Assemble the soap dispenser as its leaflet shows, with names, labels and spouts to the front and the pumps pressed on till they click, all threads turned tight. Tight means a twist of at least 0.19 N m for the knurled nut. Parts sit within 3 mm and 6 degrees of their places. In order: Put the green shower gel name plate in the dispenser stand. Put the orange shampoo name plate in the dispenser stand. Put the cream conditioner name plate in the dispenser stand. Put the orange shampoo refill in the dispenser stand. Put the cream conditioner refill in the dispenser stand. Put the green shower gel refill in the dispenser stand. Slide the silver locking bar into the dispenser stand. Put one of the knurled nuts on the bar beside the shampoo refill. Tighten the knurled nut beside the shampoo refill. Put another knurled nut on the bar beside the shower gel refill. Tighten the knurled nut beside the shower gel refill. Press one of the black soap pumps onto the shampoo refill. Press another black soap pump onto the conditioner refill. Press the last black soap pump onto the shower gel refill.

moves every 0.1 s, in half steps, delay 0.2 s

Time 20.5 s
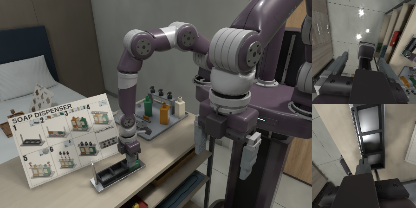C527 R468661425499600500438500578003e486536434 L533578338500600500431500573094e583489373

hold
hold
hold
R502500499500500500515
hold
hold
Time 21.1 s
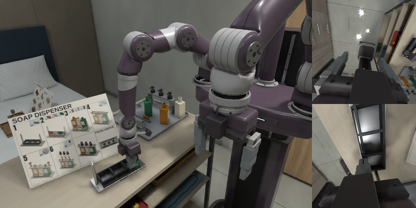C527 R468662425499600500438500578018e486537434 L533578338500600500431500573094e583489373

hold
hold
R501498502
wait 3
R503474501
R503448501500500500512
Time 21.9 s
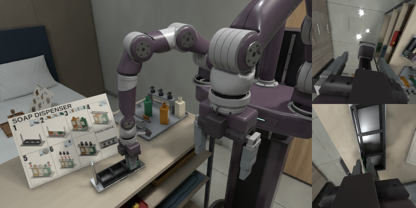C527 R468662425499600500438500578018e486537434 L533578338500600500431500573094e583489373

R504420511500504500500
R505406524500510500500
R506400541500516500500
R509410555501522497500
R509436561501524497500
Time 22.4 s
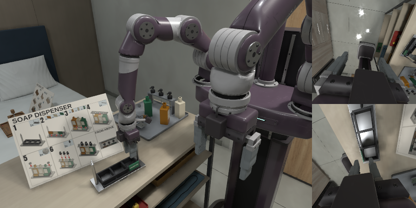C527 R469642430499600499443500582030e491519440 L533578338500600500431500573094e583489373

R508462557502522499500
R506482543500516500500
R506494530500512500500
R505500533502514499500
R509502548502520499500
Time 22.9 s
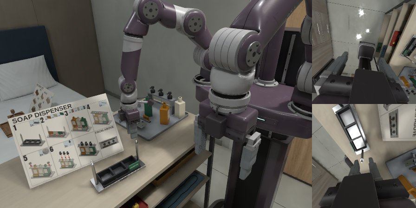C527 R470632443499600499458500591030e494510450 L533578338500600500431500573094e583489372

R512506579500530500500
R514512604500538500500
R514518620500546500500
R515522623502548499500
R516524625502548499500
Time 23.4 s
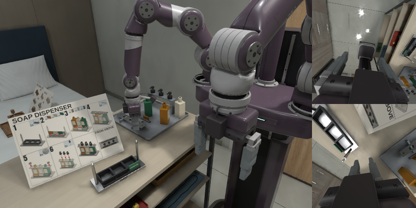C527 R472635461499600499481501598030e493510461 L533578338500600500431500573094e583489372

R516524625502548499500
R514522626503550501500
R517522627503550501500
R517524627503548501500
R515524628502548499500
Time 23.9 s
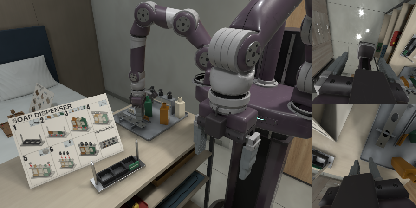C527 R476642498499600499530501595030e494518491 L533578338500600500431500573094e583489372

R514522621502546499500
R514522611503542501500
R512526588504534500500
R508532563504526499500
R504534537503514501500
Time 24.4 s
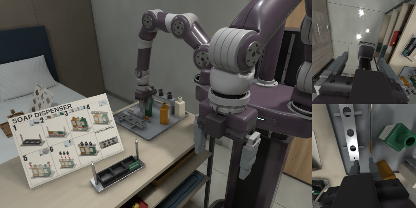C527 R479649527499600499564501577030e499527511 L533578338500600500431500573094e583489372

R502534514503506501500
R501520504
hold
R502498499
hold
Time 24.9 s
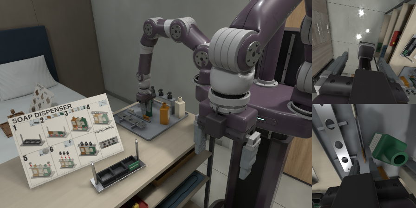C527 R479656532499600500569500572030e499534514 L533578338500600500431500573094e583489372

hold
hold
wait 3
R504512499
R504526500
R504532500
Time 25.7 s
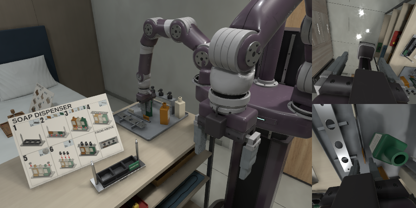C527 R479656532499600500569500572030e499535515 L533578338500600500431500573094e583489372

R502528499
R502520499
R502512499
R502504499
R502500499
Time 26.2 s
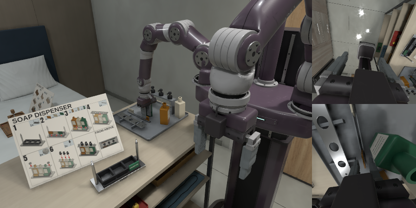C527 R479663532500600500569500572030e498541516 L533578338500600500431500573094e583489372

hold
R503498501500500500470
hold
R502498499
hold
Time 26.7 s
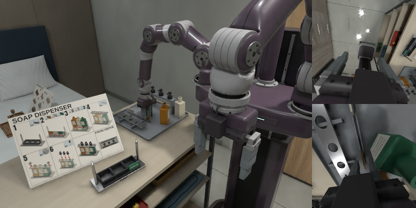C527 R479664532500600500569500572003e498541516 L533578338500600500431500573094e583489372

hold
hold
R502480499
R501460497
R500448489500498500500
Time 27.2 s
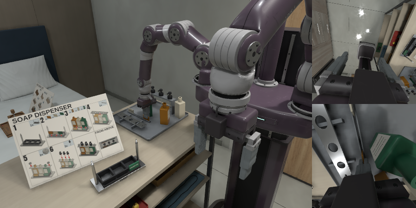C527 R479663532499600500569500572003e498540515 L533578338500600500431500573094e583489372

R497448475500492500500
R488462449500482500500
R481478421498472501500
R476488398497466499500
R470492383499460498500
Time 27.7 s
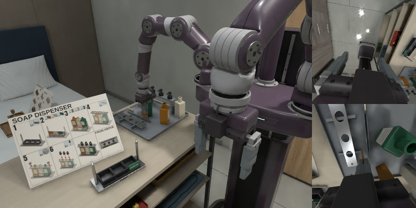C527 R477652524499600501562500578003e498531510 L533578338500600500431500573094e583489372

R469492375500458500500
R470492372498458501500e458488411 Le500502500
R473490373498458501500
R471492376498456501500
R471492374498456501500
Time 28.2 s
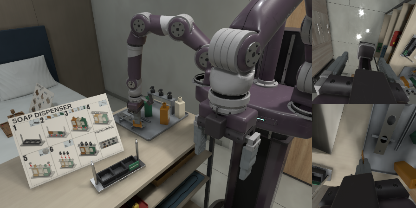C527 R468650490500600501527499596003e486526484 L532578338500600500431500573094e583489372

R471492374497458499500
R471490374498458501500
R469492375498456501500
R469492375498456501500
R468492373497458499500
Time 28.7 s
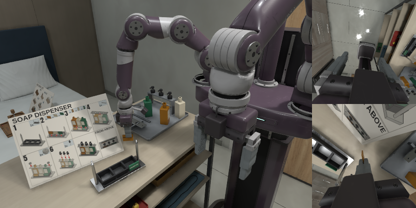C527 R460648456499600501488499599003e483525458 L533578338500600500431500573094e583489373

R470492372497458499500
R471492374498458501500
R473492384496460501500
R475494396496464501500
R480504418498472501500
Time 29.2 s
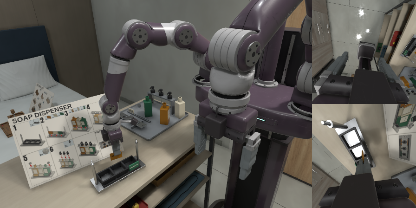C527 R453647427500600501455499589003e485528441 L532578338500600500431500573094e583489373

R486516439498480501500
R493528466498488501500
R497530486
R500520496
R502506499
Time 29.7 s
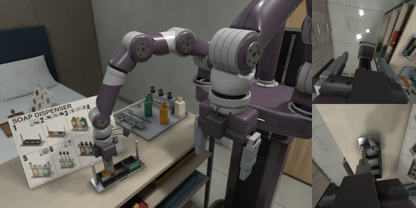C527 R449651410500600500438500579003e486537430 L533578338500600500431500573094e583489373

hold
hold
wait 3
R504510500500498500500
R504524499
R502526499
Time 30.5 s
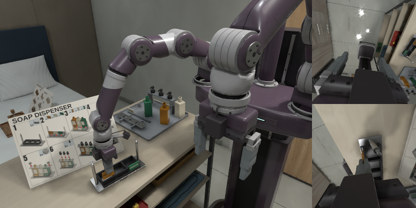C527 R448653410499600500438500579003e485540429 L533578338500600500431500573094e583489373

R501520502
R501516504
R503514503
R503514501
R500512500
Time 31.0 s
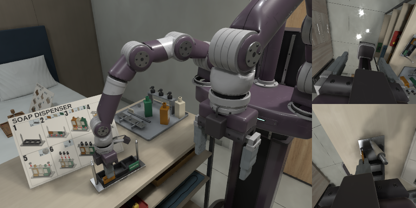C527 R449659409500600499438500578003e484544429 L533578338500600500431500573094e583489373

R500508500
hold
R503500501
hold
R503500501500500500515
hold
